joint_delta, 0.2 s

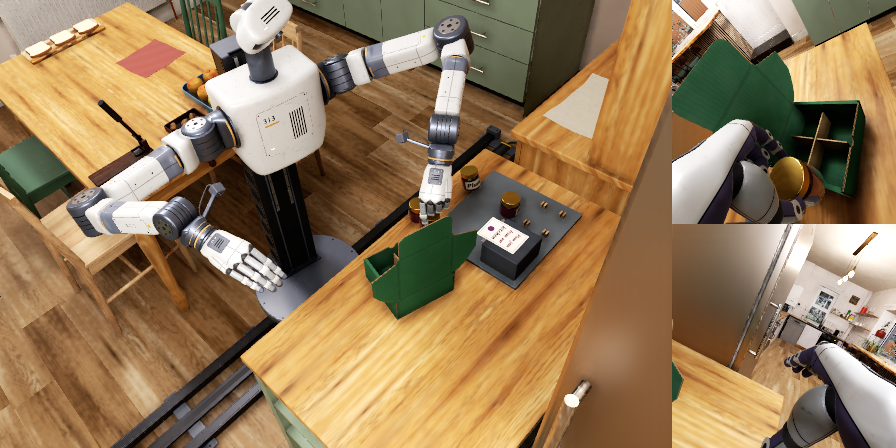R joints 95 78 -75 109 88 -40 24, 590 -301 352, 42 37 -83, 84 19 51, 96, tips 15 -12 123, 21 106 124, 4 106 125, -13 107 122, -28 104 102. L joints 118 50 -118 104 108 -43 -3, 559 162 192, -1 0 -100, -64 77 1, 33, tips 15 -14 124, 16 -79 126, 6 -45 63, -10 -42 56, -22 -41 51. Torso joints 660. Base. Camera 1327 -473 1288, -60 29 -74, 54 83 -12

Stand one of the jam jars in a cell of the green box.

R500500500501500500500500t500500500i500500500r500500500l500500500 L499433490499471536578485t501484498i500515498m500500500r500500500l501501501
